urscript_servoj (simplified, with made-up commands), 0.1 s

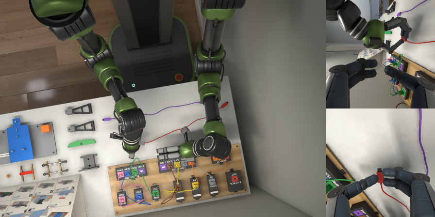R joints -19 -2 125 -23 -88 -147, 472 -131 25, 4 3 -100, -94 35 -3, 8, tips 0 -13 128, 12 11 130, -12 12 130. L joints -9 17 105 37 -110 -67, 530 -48 140, -2 -97 -26, 5 26 -97, 14, tips 0 16 130, 12 -15 131, -12 -15 131. Torso joints 546. Base. Camera 461 -22 1401, -7 2 -100, 17 98 0
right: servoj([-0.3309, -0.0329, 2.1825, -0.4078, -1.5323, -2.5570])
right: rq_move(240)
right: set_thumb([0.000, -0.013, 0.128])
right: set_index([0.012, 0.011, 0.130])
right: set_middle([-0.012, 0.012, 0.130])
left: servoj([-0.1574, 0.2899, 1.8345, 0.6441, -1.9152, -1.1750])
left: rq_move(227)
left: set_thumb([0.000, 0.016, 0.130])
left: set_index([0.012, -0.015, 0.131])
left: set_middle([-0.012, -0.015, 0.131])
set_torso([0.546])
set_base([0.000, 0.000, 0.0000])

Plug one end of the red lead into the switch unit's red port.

right: servoj([-0.2108, -0.1203, 2.3028, -0.3275, -1.4020, -2.5399])
right: rq_move(255)
right: set_thumb([0.000, -0.006, 0.124])
right: set_index([0.012, 0.005, 0.127])
right: set_middle([-0.012, 0.005, 0.127])
left: rq_move(226)
left: set_index([0.012, -0.015, 0.130])
left: set_middle([-0.012, -0.014, 0.130])
set_base([0.000, 0.000, -0.0005])
